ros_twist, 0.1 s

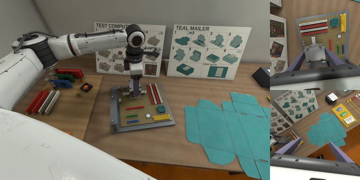R 369 -219 389, 42 3 -91, -34 -92 -19, 128. L 502 190 86, 0 0 -100, -86 -52 0, 88. Base. Camera 141 31 529, 59 26 -77, 40 -92 0

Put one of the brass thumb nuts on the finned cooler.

right_twist: {linear: {x: 0.000, y: 0.000, z: 0.000}, angular: {x: 0.00, y: 0.00, z: 0.00}}
right_gripper: {position: 0.128}
left_twist: {linear: {x: 0.001, y: 0.033, z: 0.155}, angular: {x: 0.01, y: 0.00, z: 0.09}}
left_gripper: {position: 0.088}
cmd_vel: {linear: {x: 0.000, y: 0.000}, angular: {z: 0.00}}
